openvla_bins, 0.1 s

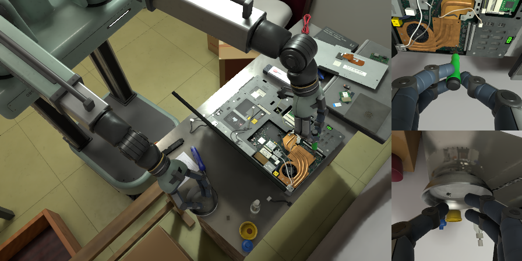R 15 188 802, 68 62 39, 50 -78 38, 20, tips 0 -19 146, 12 18 147, -12 18 147. L 311 5 757, 40 68 61, 71 -65 27, 6, tips 0 11 145, 12 -11 146, -12 -13 146. Camera 828, -10 -48 -87

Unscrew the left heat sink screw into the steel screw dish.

128 128 128 128 128 128 40 128 128 128 128 128 128 128 128 128 127 128 127 116 103 99 0 128 128 128 128 128 128 128 128 128
